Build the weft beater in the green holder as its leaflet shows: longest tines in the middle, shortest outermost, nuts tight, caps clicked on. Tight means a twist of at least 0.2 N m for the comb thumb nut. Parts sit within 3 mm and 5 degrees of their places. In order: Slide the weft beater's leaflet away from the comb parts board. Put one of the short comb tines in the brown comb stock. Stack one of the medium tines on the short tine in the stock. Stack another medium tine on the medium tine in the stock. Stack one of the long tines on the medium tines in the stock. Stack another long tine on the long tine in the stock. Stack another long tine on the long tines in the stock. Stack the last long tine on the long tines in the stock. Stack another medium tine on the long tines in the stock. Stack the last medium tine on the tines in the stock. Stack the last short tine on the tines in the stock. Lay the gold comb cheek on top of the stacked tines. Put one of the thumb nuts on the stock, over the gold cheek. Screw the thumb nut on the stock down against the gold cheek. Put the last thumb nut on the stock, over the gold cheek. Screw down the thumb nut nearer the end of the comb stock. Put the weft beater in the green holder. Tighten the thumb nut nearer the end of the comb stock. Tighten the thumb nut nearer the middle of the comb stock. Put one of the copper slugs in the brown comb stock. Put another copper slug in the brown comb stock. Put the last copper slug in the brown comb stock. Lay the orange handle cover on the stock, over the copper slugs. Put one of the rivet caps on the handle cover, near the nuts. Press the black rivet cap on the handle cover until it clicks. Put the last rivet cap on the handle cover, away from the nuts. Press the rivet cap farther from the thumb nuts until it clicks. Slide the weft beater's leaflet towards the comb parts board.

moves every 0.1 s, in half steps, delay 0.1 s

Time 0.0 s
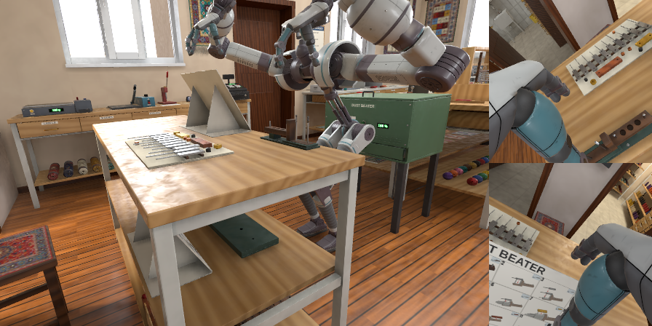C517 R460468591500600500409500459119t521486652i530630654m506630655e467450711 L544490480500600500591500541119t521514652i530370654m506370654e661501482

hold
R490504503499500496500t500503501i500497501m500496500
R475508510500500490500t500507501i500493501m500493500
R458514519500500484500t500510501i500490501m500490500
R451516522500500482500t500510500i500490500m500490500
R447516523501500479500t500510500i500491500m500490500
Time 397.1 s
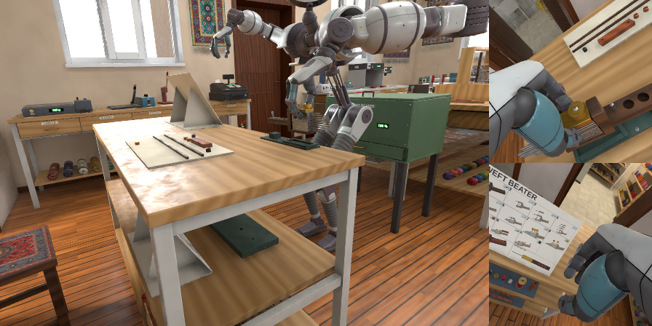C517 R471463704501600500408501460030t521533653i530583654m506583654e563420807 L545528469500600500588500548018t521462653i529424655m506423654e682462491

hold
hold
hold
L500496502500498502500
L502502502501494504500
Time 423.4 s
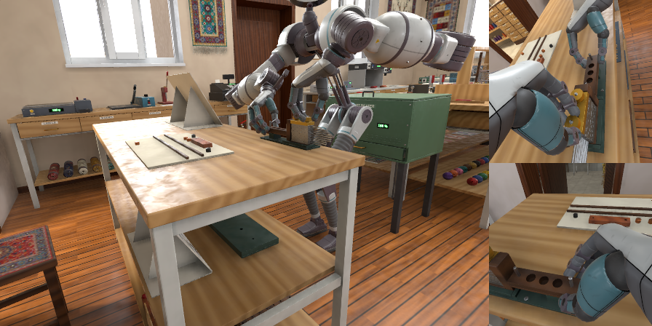C517 R524546507530581450414500449026t521535653i530580654m506581654e493524656 L549531463502600503586500449014t522459653i534423655m509426653e670487490

L500500502500522498500
L500500502500528500500t497483494i498512496m500505498
L500500500500528500500
L500500500500522500500t497484494m500504498e480490490
L500498502500514500500
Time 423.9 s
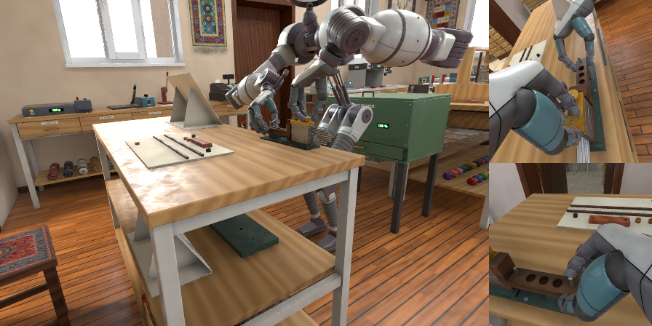C517 R524546507530581450414500449026t521535653i530580654m506581654e493524656 L549531463502600502577500436014t521459653i534423655m508426653e665485488

hold
Lt499481494i497512496m500506498
Lt499479493i497513496
Li497514495m500507497
L500500500500508500500
L500500500500516498500
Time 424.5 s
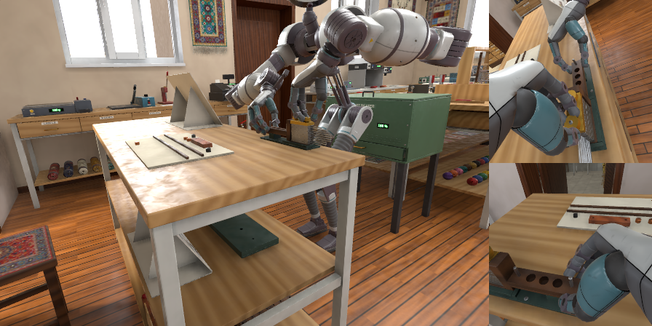C517 R524546507530581450414500449026t521535653i530580654m506581654e493524656 L549531463502600502571500430014t520459652i534423655m508426653e664484487

L500498500500524498500m501506498
L500498502500528500500
L500500502502528500500
L500500502502522500500
L500500500500514498500
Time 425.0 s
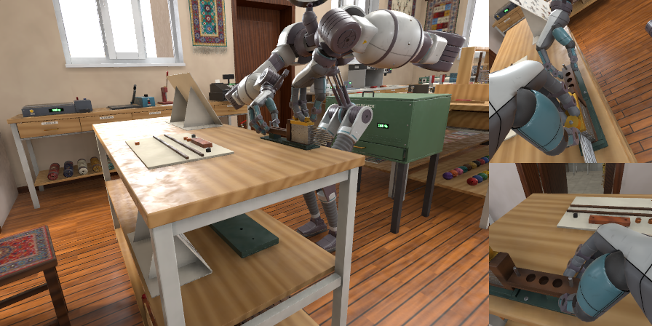C517 R524546507530581450414500449026t521535653i530580654m506581654e493524656 L549531463503600502556500417014t521460652i534423654m509426653e658488486

hold
hold
L500500502500510500500
L500500502500520500500
L500500500500526500500
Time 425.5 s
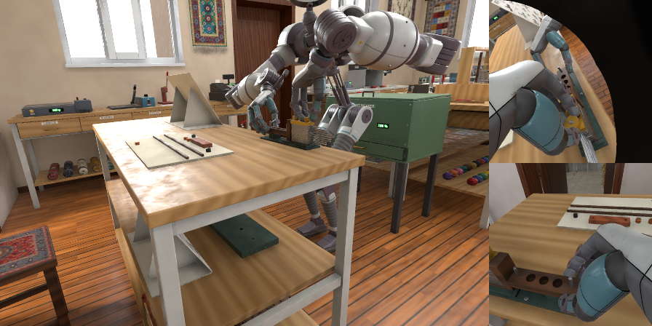C517 R524546507530581450414500449026t521535653i530580654m506581654e493524656 L549531463503600502550500413014t521460652i534423654m509426653e654489486

L500498500500526500500
Rt504533488 Lt499480493i498513495m500505498
L502498502500508498500
hold
hold
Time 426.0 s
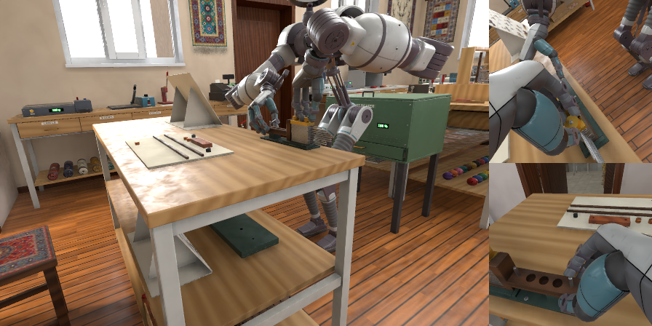C517 R524546507530581450414500449026t521535653i530580654m506581654e493524656 L549531463503600501535500406014t521460652i534423654m509426653e649492485

L500500500500508500500t500478492i497514495m500506497
L500500500500516500500
L500498500500520500500e482492493
L500498502500520500500t499477492i498516495m500506498e488480490
L502498502500514500500t498476491i498517494m500506498
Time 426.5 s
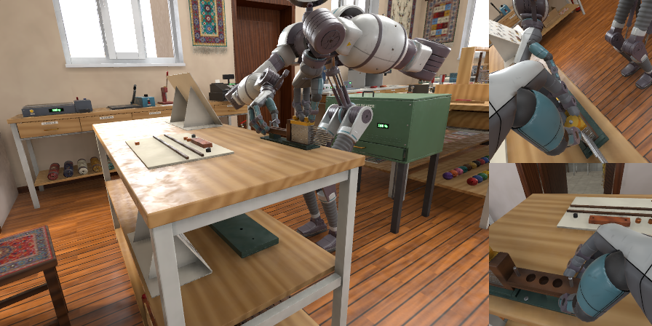C517 R524546507530581450414500449026t522535653i530580654m506581654e493524656 L549531463504600501527500404014t523459652i533423654m508427653e646492485

Lt497475491m500506498
Lt496476491
hold
Lt496478492i497516494m501505498
L500500502500506500500e495492497
L500500502500512500500e491488496
L500498502500514500500
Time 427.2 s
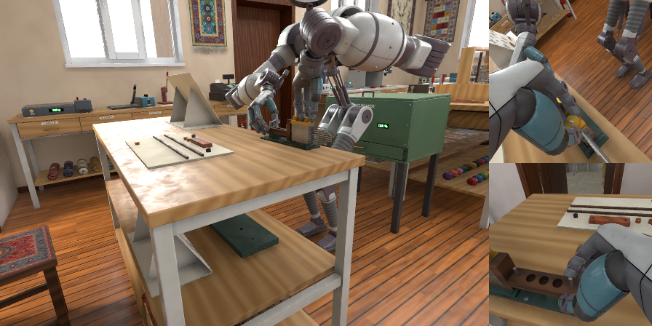C517 R524546507530581450414500449026t521535653i530580654m506581654e493524656 L549531463504600500521500402014t524459652i534423654m509427653e646490484

L502498502500514500500t494479492i497516495m500504499e491492496
L502500500500510500500
hold
Lt493479493m501503499
Lt492480493i497516494
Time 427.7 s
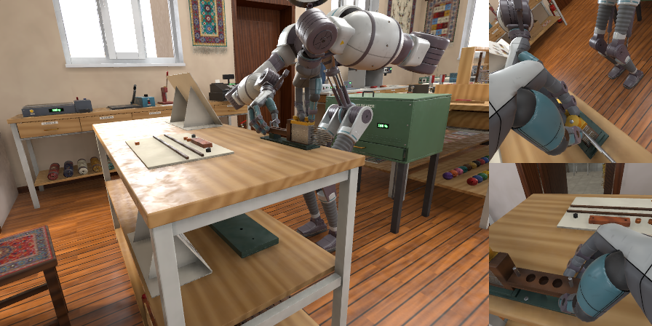C517 R524546507530581450414500449026t521535653i530580654m506581654e493524656 L549531463503600500513500401014t525459653i534422655m508428653e644488483

Lt492481493m501502499
Le492510502
Li498515495e491524506
Le487534509
L502500502500500498500t494486495i499511496e491528508
L502500502500484498500t498496499i499503499m500501500e511512506
L502500500500468500500t500501500i499500500m500499500
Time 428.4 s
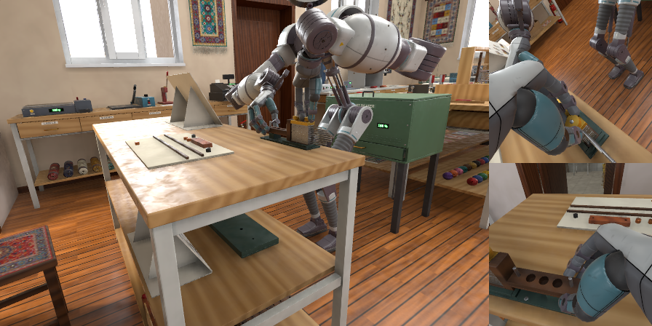C517 R524546507530581450414500449026t521535653i530580654m506581654e493524656 L549531463504600500514500401015t525460653i534422654m509427653e643493484

L504498499500462500500i499499500
L504496501500462500500i500499500m500499500
L502496500500466500500t500501500i500499500m500499500
L500492500500468502500t500503500i500496500m500497500
L500486500500470502500t499507500i500494500m500492500
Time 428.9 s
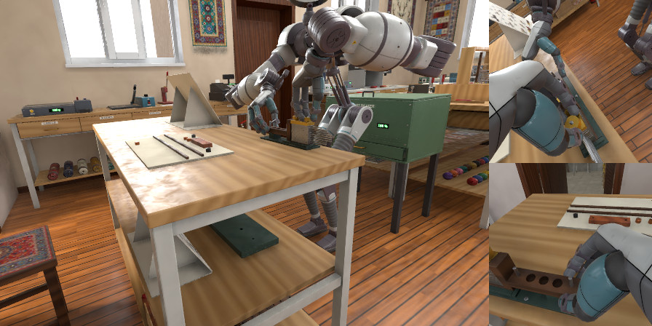C517 R524546507530581450414500449026t522535653i530580654m506581654e493524656 L549530463504600501540499408019t524462653i533420655m508425654e652490485

L502478500500470500500t498506500i500496500m501491500
L502474500500468500500t498503500i500499500m501494501
L500472500500464502500i500501500
L499480504500460502500e549472509
L496490509500456502500e546498515
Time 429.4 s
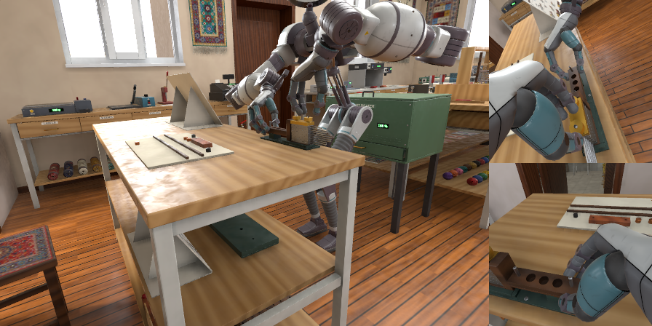C517 R524546507530581450414500449026t522535653i530580654m506581654e493524656 L549525463504600502566499425032t522468653i533415655m509415654e661482485

L494500513500450500500e539534523
L493500514500446500500
L493500514500444502500
L493498514498444502500
L493500516498442502500
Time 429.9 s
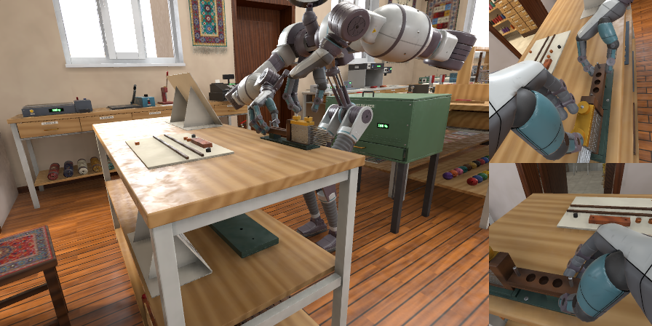C517 R524546507530581450414500449026t522535653i530580654m506581654e493524656 L548524466503600503590499457032t522468653i533416655m509415655e671488491

L493500516498442500500
L493500516500444500500
L491500516500444500500
L491500516500444500500
L493500516498444500500
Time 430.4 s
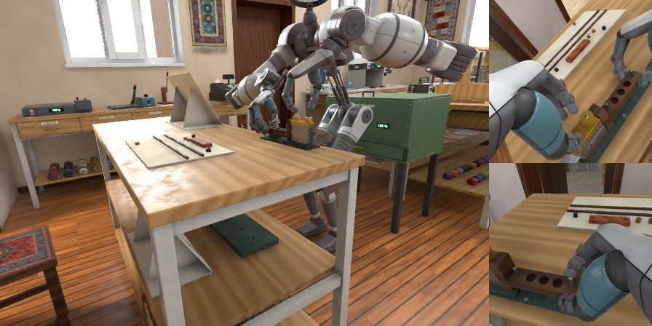C517 R524546507530581450414500449026t522535653i530580654m506581654e493524656 L545524470500600504599499512032t522468653i533416655m509415655e678495496

L493500518498444500500
L493502518498444500500
L491500516500446500500
L492500512500452500500
L494500509500464500500
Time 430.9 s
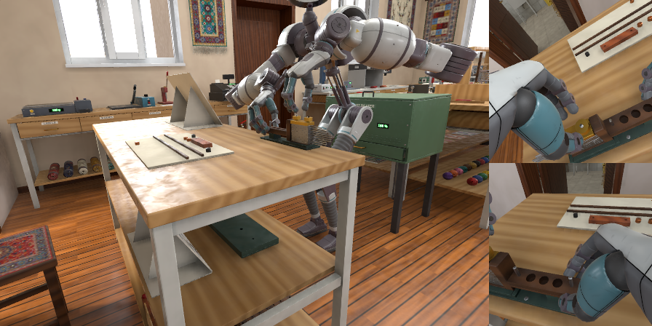C517 R524546507530581450414500449026t522535653i530581654m506581654e493524656 L544524474499600503581499558032t522468653i533416655m509415655e678496497

L497500507500478500500
L499500504498490500500
hold
L502500500500500500500
hold
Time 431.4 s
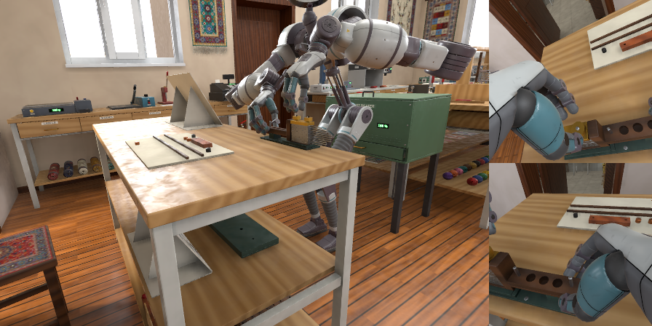C517 R524546507530581450414500449026t522535653i530581654m506581654e493524656 L543524476498600502569500572032t522468653i533416655m509415655e676494495

hold
L500512500
L500524498
L502528498
L502524500
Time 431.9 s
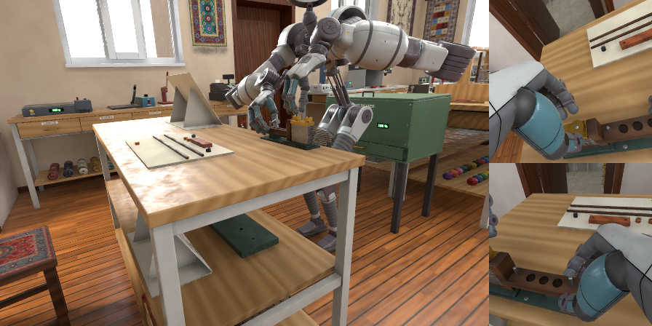C517 R524546507530581450414500449026t522535653i530581654m506581654e493524656 L543526475498600502569500572032t522468653i533416655m509415655e676495495

L500518500
L500514500
L500508500
hold
hold
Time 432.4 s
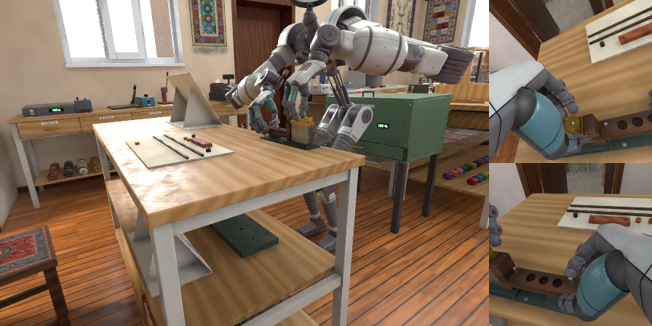C517 R524546507530581450414500449026t522535653i530580654m506581654e493524656 L543531475498600502569500572032t522468653i533416655m509415655e677497497

Li500502500m500502500
L498498502502502500500t499496500i500505500m500505500
Lt499492500i500505500m500505500
L500498500500502500500t500491500i500505500m500505500
L500500500500502500500t500497500i500505500m500505500
L500500500500504500500t500497499i500503499m500503499
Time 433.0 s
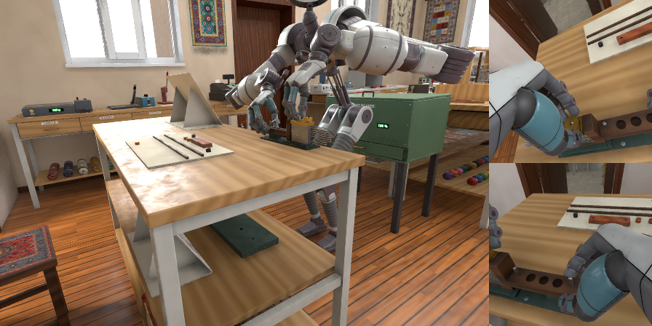C517 R524546507530581450414500449026t522535653i530580654m506581654e493524656 L543530475498600503570500571020t521462653i534421655m509421655e677497496

L500500500500504500500t502484495i499508497m499508496
L500500500500506500500t503471489i498513495m499513494
L500500500500514500500t503469488i498515495m499514494
L500498500500524500500t503468488i498516495m499515494
L500498498500534500500t503469488
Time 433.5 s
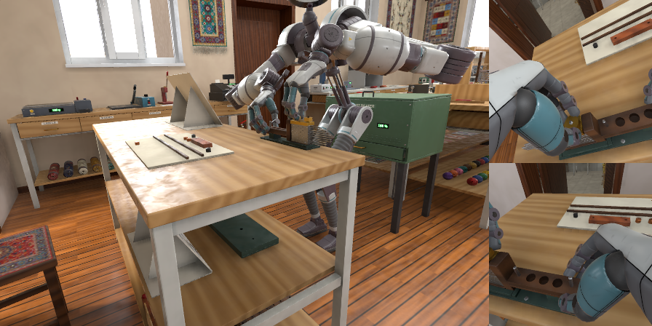C517 R524546507530581450414500449026t522535653i530580654m506581654e493524656 L543530475498600503574499567016t522460652i534423654m509424654e677497497

L500500498500540500500
L500500500500544500500t502472489m500513494
L498500500500544502500t501474490i497514495m500511495
L498500500500538502500t500476491m500510495
L498500500500530500500t499477492i497513495m499509496
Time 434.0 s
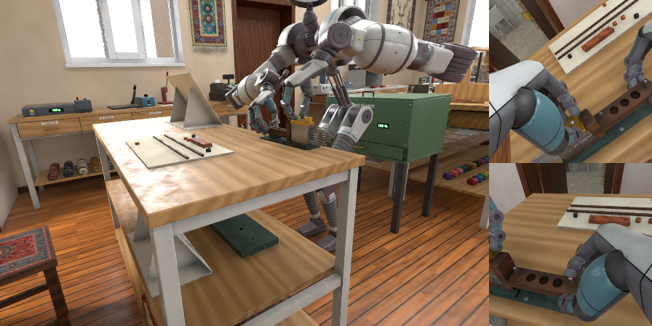C517 R524546507530581450414500449026t522535653i530580654m506581654e493524656 L543530475499600503594500535016t524460653i534422655m509425654e679496497

L498500502500518500500m499508497
Lt497478492m500507497
Lt497477492i498515496m500507497
Lt497476491i498515495m500508496
L500500502502502500500t497475491i498516495
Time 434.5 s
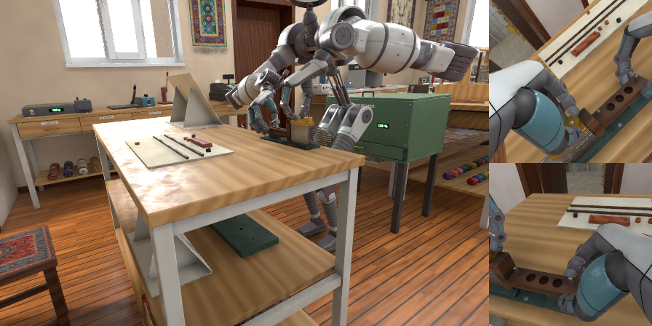C517 R524546507530581450414500449026t522535653i530580654m506581654e493524656 L543530475500600503597500525016t523460652i533422655m508426653e679495497

L500500502502510500500
L498500502500520500500t501477492
L498500502500532500500
L500500502500540500500
L500500502500544500500
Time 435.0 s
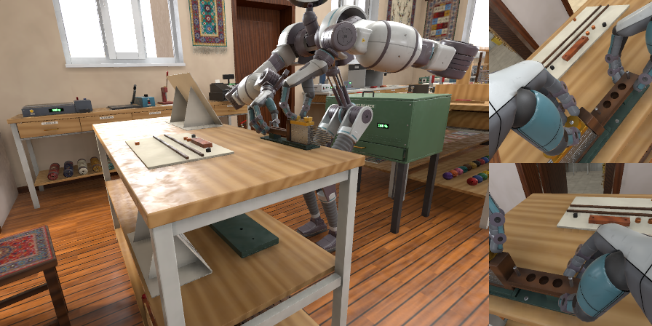C517 R524546507530581450414500449026t522535653i530580654m506581654e493524656 L543530475500600503600499508014t521459652i534422655m508426653e678493496

L498500500502544500500
L498500500502544500500t498479493m501506498e480468480
L498500502502542500500
L499500504500538500500t495479492m501504498
L499500504500530500500t493480493i498515495m501502499
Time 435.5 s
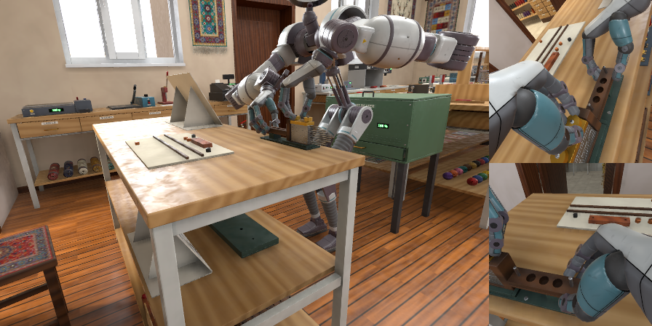C517 R524546507530581450414500449026t522535653i530580654m506581654e493524656 L543530474501600503597499475013t526459653i534422655m508428653e674487492

L501500504502518500500t491481493i498514495m501500499
hold
Lt490482493
Lt492481493i498516495m501500500
L499498504500504500500t502481494i497517495m500501500
